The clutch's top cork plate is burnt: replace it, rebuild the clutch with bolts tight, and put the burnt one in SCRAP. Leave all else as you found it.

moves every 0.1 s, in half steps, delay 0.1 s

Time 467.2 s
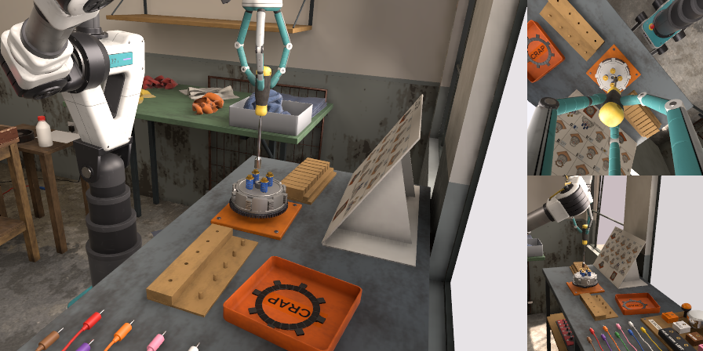C523 R500545472503600500497500600026t500478699i513508697m482510700e436496409

R491498511499344502500t499521494e502508497
R493498509500344500500t499521494e505512496
R495498509500346500500t499521493e500500500
R497498508500346500500t499521493e499496502
R499502507500346500500t499521493e505500504
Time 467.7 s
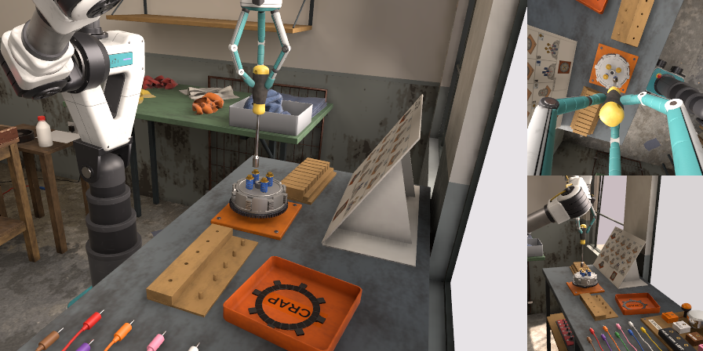C523 R498545473501600503411500545026t500478699i514508697m482510699e437498408

R502506504500352500500t499521494
R502506504500392500500t499521494e515526497
Rt499521493
Rt499521493
Rt499521493
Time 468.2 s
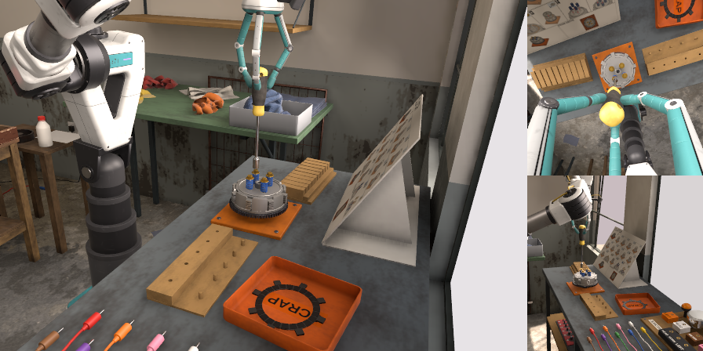C523 R499546474498600503408500461026t500478699i514508697m482510699e439500409

R498496503500498500500t499521494
Rt499521494
Rt499521493
Rt499521494m523477488
R499502504500504500500t499521494
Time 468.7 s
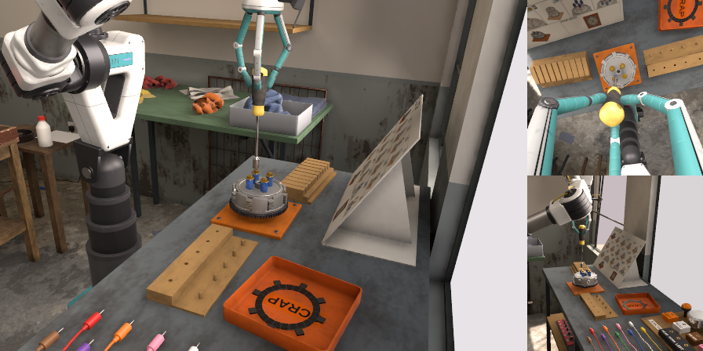C523 R499546474498600503409500458026t500478699i514508697m482510699e439500409

R500508503503514500500t499521494
R499512502503522500500t499521494i492493497
R499512502503526500500t499521494
R498510503500546500500t499521494e486494492
R495508506500582500500t499521493e478478496
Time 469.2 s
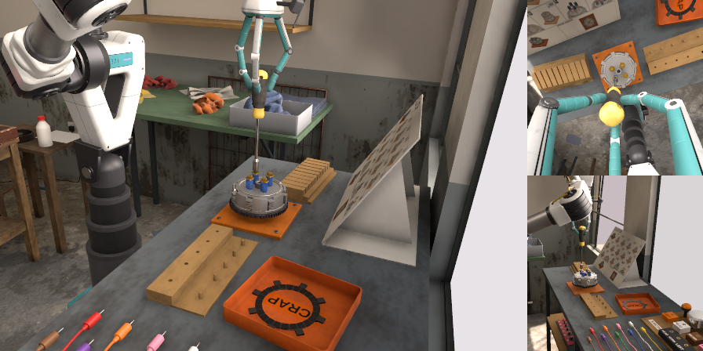C523 R499548474499600504406500466026t500478699i514507697m482510699e438500408

R495508506500614500500t499521493e468464498
R494508508500636500500t499521494m522477489e464458500
R495508506500642500500t499521494e465454506
R497508508500646500500t499521494e469454511
R498508509500640500500t499521494e471454515
